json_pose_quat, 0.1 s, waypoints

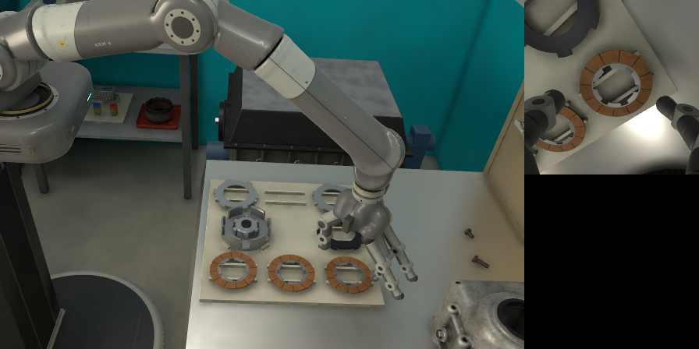R 749 -158 76, 0 -1 -100, 77 -64 0, 103, tips 0 -65 176, 30 125 157, 0 62 178, -30 125 157. Base. Camera 499 -884 873, 5 78 -63, 100 -1 7
{"arm": {"position": [0.749, -0.158, 0.076], "rotation": [0.003, 0.906, 0.423, -0.002], "gripper": 0.103, "thumb": [0.000, -0.065, 0.176], "index": [0.030, 0.125, 0.157], "middle": [0.000, 0.062, 0.178], "ring": [-0.030, 0.125, 0.157]}, "base": [0.000, 0.000, 0.000]}

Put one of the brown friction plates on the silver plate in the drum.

{"arm": {"position": [0.755, -0.161, 0.070], "rotation": [0.008, 0.910, 0.415, 0.001], "thumb": [0.000, -0.064, 0.176]}}
